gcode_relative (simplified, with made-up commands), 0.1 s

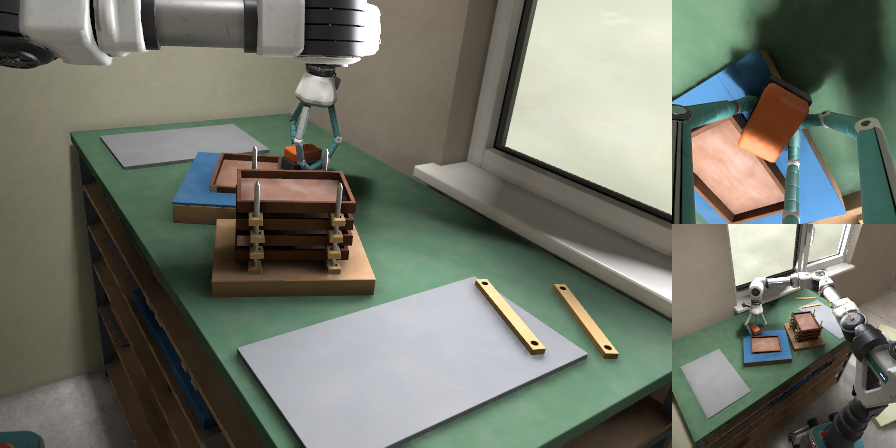R 413 -623 856, 6 8 -99, -90 -44 -9, 37, tips 0 -40 199, 6 17 194, -5 17 194. Base. Camera -738 -484 1290, 88 -17 -44, -15 -99 8

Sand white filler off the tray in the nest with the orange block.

G91 G1 X11.5 Y-0.4 Z0.7 A0.0 B0.0 C0.0 S22.3
